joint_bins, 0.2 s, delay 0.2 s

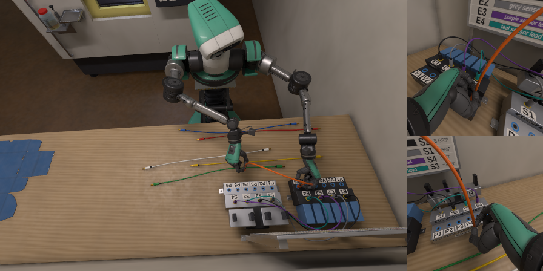R joints 123 5 -106 69 -116 59 -54, 705 101 117, 37 53 -76, 82 -57 0, 0, tips 18 37 107, 19 53 108, 6 45 63, -10 43 55, -22 42 51. L joints 107 50 -92 64 69 -38 86, 792 351 81, 52 -49 -70, -69 -72 -1, 0, tips 18 -38 106, 19 -53 107, 6 -45 63, -10 -43 56, -22 -42 51. Torso joints 158. Base. Camera 967 -60 1003, -45 -3 -89, 3 100 -5

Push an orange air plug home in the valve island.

128 129 128 129 128 128 129 0 128 128 128 128 128 128 128 128 128 128 128 128 128 128 128 130 129 125 129 129 129 130 0 128 128 128 128 128 128 128 128 128 128 128 128 128 128 128 128 128 128 128
